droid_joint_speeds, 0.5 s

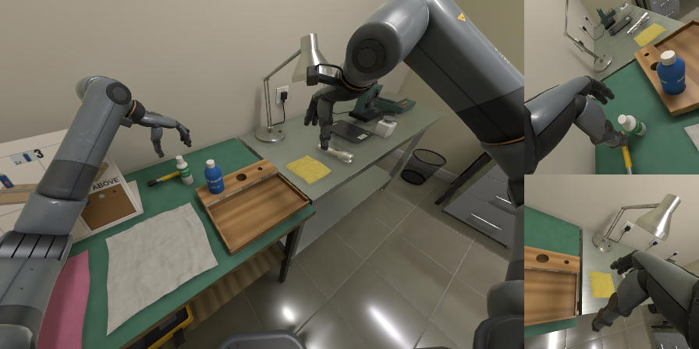R joints 66 70 -27 108 -107 97 -135, 525 -169 276, 0 0 -100, 100 0 0, 96, tips 17 -13 122, 29 106 124, 6 107 125, -18 107 121. L joints 45 47 -9 93 71 -91 -16, 643 261 165, 0 1 -100, -68 73 0, 76, tips 16 -1 124, 28 -92 125, 6 -93 125, -17 -93 121. Torso joints 538. Camera 133 -5 498, 73 -4 -68, -6 -100 0

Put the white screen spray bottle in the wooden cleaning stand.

[0.00, 0.00, 0.00, 0.00, 0.00, 0.00, 0.00, 0.00, 0.000, 0.000, 0.000, 0.000, 0.000, 0.000, 0.000, 0.000, 0.000, 0.000, 0.000, 0.000, -0.14, -0.04, -0.02, 0.02, -0.05, 0.12, -0.05, 0.46, 0.000, -0.026, 0.000, -0.003, 0.026, 0.000, 0.000, 0.026, 0.000, 0.002, 0.029, 0.000, 0.000]
